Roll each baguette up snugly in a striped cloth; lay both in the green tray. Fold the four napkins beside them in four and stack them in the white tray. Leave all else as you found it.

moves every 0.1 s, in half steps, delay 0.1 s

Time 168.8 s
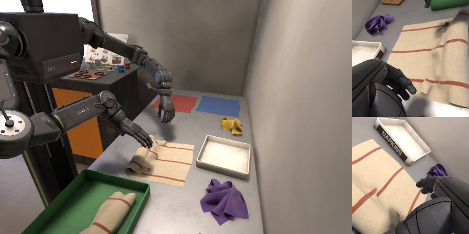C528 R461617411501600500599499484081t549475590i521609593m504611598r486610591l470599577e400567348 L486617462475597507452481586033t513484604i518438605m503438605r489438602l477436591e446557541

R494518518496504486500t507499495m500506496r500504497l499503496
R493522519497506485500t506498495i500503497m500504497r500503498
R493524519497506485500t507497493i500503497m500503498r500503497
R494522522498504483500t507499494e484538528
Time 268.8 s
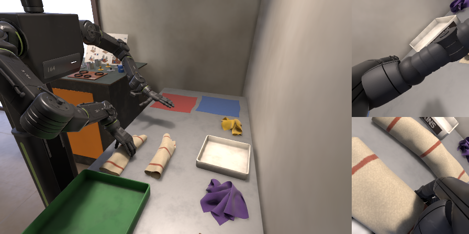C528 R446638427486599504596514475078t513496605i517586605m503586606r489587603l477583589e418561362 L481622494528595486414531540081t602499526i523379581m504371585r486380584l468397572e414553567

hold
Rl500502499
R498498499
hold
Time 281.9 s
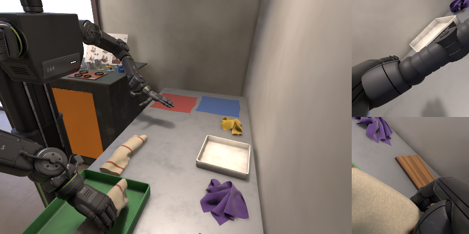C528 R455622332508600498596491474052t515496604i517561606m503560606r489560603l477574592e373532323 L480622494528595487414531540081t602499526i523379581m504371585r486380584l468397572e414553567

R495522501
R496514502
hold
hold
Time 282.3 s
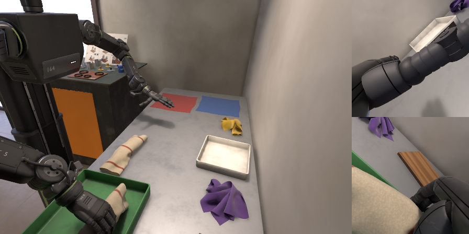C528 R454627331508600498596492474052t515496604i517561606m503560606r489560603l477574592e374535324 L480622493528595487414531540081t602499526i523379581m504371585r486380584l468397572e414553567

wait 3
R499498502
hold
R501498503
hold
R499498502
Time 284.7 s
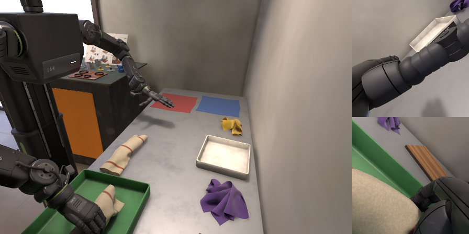C528 R445633334508600498596491474052t515496604i517561606m503560606r489560603l477574592e369538324 L480622494528595487414531540081t602499526i523379581m504371585r486380584l468397572e414553567

R460508509
R459508511
R461506512
R461506512
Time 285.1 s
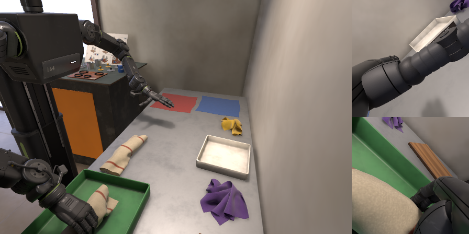C528 R439634336508600498596491474052t515496604i517561606m503560606r489560603l477574592e365538323 L480622494528595487414531540081t602499526i523379581m504371585r486380584l468397572e414553567

R461504512
R459504511
R459502511
R461502512
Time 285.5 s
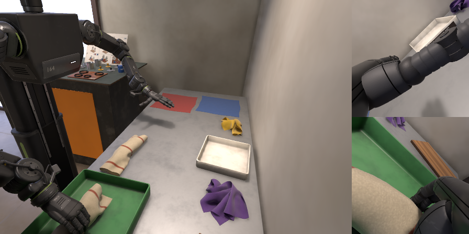C528 R433635337508600498596491474052t515496604i517561606m503560606r489560603l477574592e361538323 L480622494528595487414531540081t602499526i523379581m504371585r486380584l468397572e414553567

R463502511
R467504508
R474506508
R481506505
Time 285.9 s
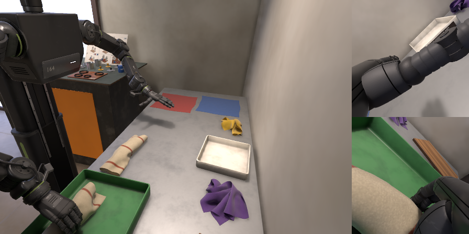C528 R427636339508600498596491474052t515496604i517561606m503560606r489560603l477574592e357537323 L480622494528595487414531540081t602499526i523379581m504371585r486380584l468397572e414553567

R486506504
R489504503
hold
hold
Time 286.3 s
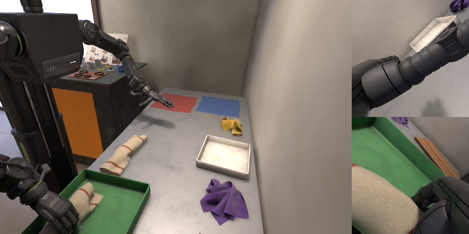C528 R424637340508600498596491474052t515496604i517561606m503560606r489560603l477574592e357537323 L480622494528595487414531540081t602499526i523379581m504371585r486380584l468397572e414553567

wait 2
Rt499521501m501494498r501496499
Rt498515502i500498500m501501500r501503500l500503499
Rt498503502i501512502m501516502r500517501l500509496
Rt498494499i501525499m500526500r500526500l500513494
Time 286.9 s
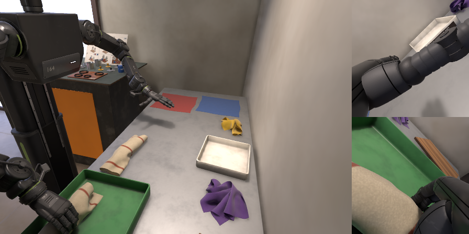C528 R424637340508600498596491474053t514498605i517563606m503563606r490563603l477575592e356537323 L480622494528595487414531540081t602499526i523379581m504371585r486380584l468397572e414553567

Rt499490498i500522498m500523499r500520499
Rt500491498i500516497m500514498r500514498l499508496
Rt500496499i500506498
hold
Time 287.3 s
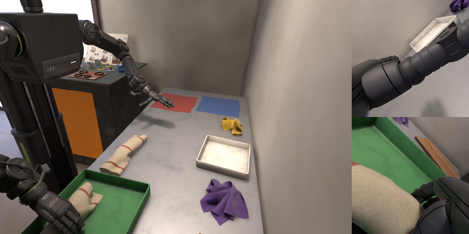C528 R424637340508600498596492474081t513490603i518589604m503588606r489588603l477586587e357537323 L481622493528595487414531540081t602499526i523379581m504371585r486380584l468397572e414553567

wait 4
R497498501
hold
R495498501
hold
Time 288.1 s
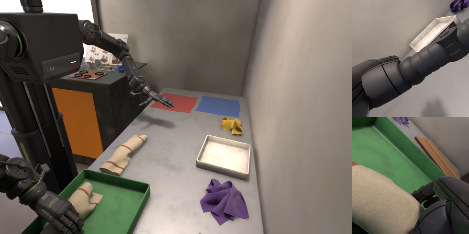C528 R424637340508600498596491474081t512489603i518586605m503589605r489590602l476588586e356537323 L480622494528595487414531540081t602499526i523379581m504371585r486380584l468397572e414553567

hold
R497498501
hold
R497498501
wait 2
R499494502
R499488502
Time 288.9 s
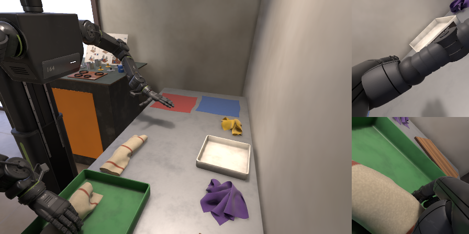C528 R423637340508600498596491474081t512489603i518586605m503589605r489590602l476588586e356537323 L480622494528595487414531540081t602499526i523379581m504371585r486380584l468397572e414553567

R499476502
R499466502
R497456501
R500446500501500503500
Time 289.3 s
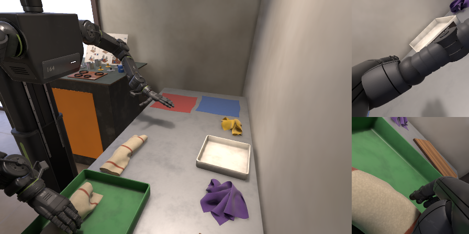C528 R423634340508600498596491474081t512489603i518586605m503589605r489590602l476588586e354535323 L480622494528595487414531540081t602499526i523379581m504371585r486380584l468397572e414553567

R504436498501500505500
R506426497503500511500
R511424497504500514500
R511426497504500516500
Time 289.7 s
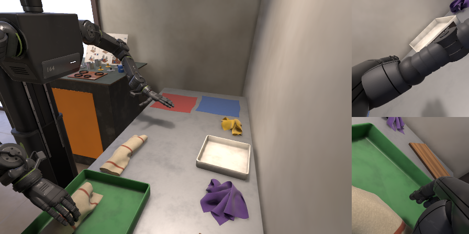C528 R424624339505600498596494474081t512489603i518586605m503589605r489590602l476588586e349530323 L480622494528595487414531540081t602499526i523379581m504371585r486380584l468397572e414553567

R510440499505498515500
R507456500505498512500
R503474502
R502486501502500504500
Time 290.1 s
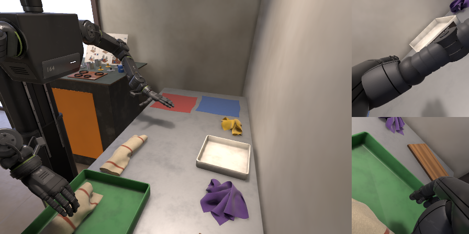C528 R425614339497600501597503474081t512489603i518586605m503589605r489590602l476588586e345526324 L480622494528595487414531540081t602499526i523379581m504371585r486380584l468397572e414553567

hold
hold
R497500501
hold
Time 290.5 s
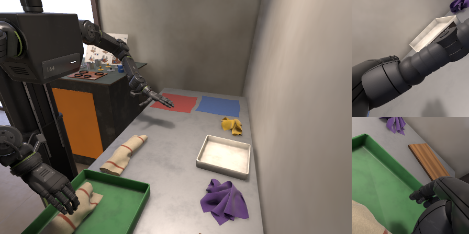C528 R426612339495600502596505474081t512489603i518586605m503589605r489590602l476588586e345526324 L480622494528595487414531540081t602499526i523379581m504371585r486380584l468397572e414553567

L495500497
L490502489
L478504475500498500500
L464508458499496497500
L451510441
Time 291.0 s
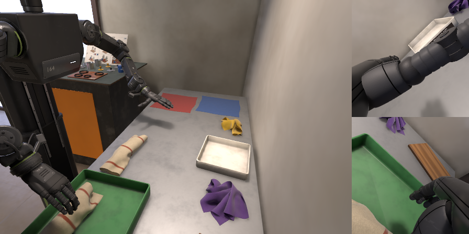C528 R426612339495600502596505474081t512489603i518586605m503589605r489590602l476588586e345526324 L479623491528595487414531540081t602499526i523379581m504371585r486380584l468397572e414555566

L440512425499496495500
L433514416499494495500e479576457
L429516412
L427516411498494496500
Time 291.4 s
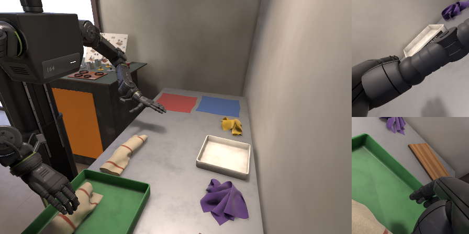C528 R426612339495600502596505474081t512489603i518586605m503589605r489590602l476588586e345526324 L469625479531594487413534537081t602499526i523379581m504371585r486380584l468397572e411565561

L427516411498494496500
L427514411498494496500
L426514410499494495500
L427516411499494495500e456570421
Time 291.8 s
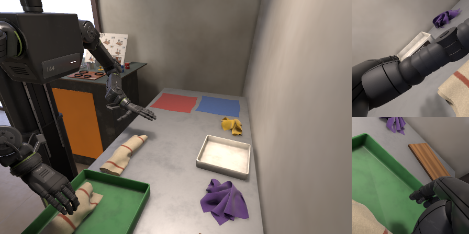C528 R426612339495600502596505474081t512489603i518586605m503589605r489590602l476588586e345526324 L457628464534593487413536533081t602499526i523379581m504371585r486380584l468397572e405579551

L431518413499494495500
L438520417497494494500
L443522423497494494500
L449526428496494491500
